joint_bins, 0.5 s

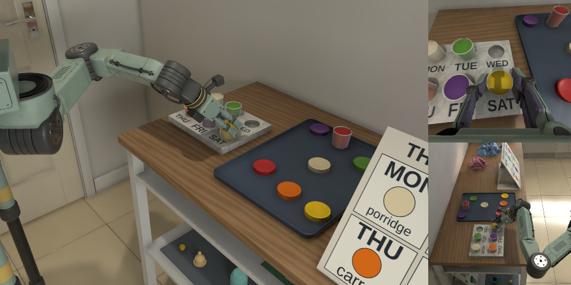R joints -68 91 79 136 -56 -89 101, 721 38 61, 67 15 -72, 21 -98 0, 47. Torso joints 617. Base. Camera 293 -852 629, 33 77 -54, 92 -40 0

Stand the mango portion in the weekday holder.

129 127 131 128 131 127 125 127 128 128 128 128
